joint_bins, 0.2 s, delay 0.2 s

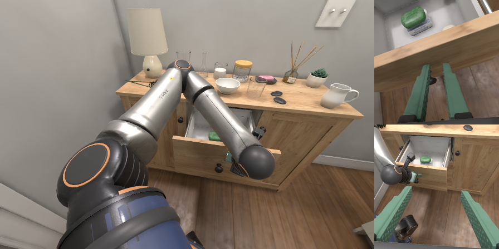R joints 89 45 -36 121 -77 85 31, 366 -75 467, 36 70 -61, 81 -56 -17, 80. L joints 104 38 -114 132 -116 100 124, 395 230 170, 42 44 -79, 55 -82 -17, 20. Torso joints 153. Camera 88 70 594, 43 63 -65, 83 -56 0

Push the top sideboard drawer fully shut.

128 128 128 128 128 128 128 255 130 139 125 120 122 120 112 64 128
